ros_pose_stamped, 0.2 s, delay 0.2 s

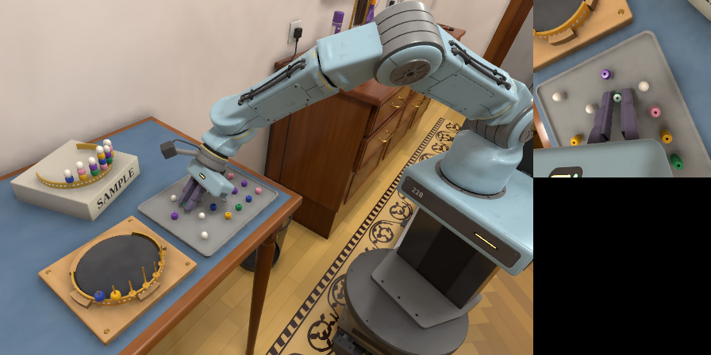R 714 -248 803, 60 9 -79, 14 -99 0, 12. Camera 905 257 1289, -49 -62 -61, -83 55 10
pose: {position: {x: 0.7142, y: -0.2478, z: 0.8029}, orientation: {x: -0.945, y: -0.068, z: -0.320, w: 0.023}}
gripper: {position: 0.0124}

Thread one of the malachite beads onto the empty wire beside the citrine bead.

pose: {position: {x: 0.7149, y: -0.2472, z: 0.8069}, orientation: {x: -0.944, y: -0.068, z: -0.321, w: 0.023}}
gripper: {position: 0.0077}
